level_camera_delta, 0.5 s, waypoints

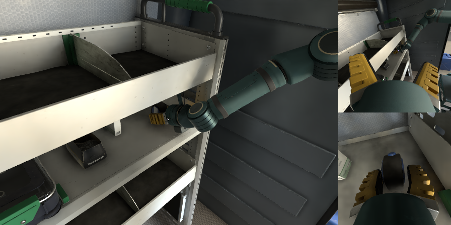R -4 418 634, -59 44 68, 75 0 66, 52. L -125 122 67, 31 7 95, 86 42 -31, 87. Camera 1261, 3 54 84, 100 -5 0

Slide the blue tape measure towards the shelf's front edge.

R500500501500500500465 L500500500
